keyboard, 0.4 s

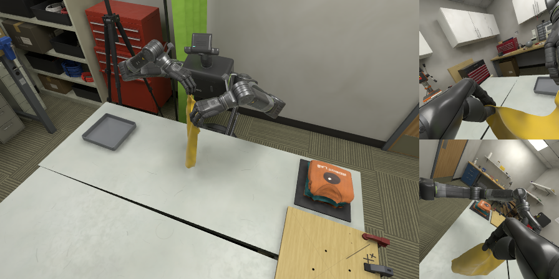R -86 660 932, 22 97 -7, 88 -23 -41, 0, tips 10 60 116, 20 40 122, 4 72 125, -13 72 122, -28 74 109. L -48 663 736, -50 86 7, 79 43 43, 0, tips 15 -40 125, 22 -50 126, 7 -48 126, -13 -47 121, -28 -49 109. Base. Camera 1026, 2 73 68, 100 -2 0

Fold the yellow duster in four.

R> d27 f8 w10 i1 q2 j1 L> d13 f6 s5 k3 e2 l2
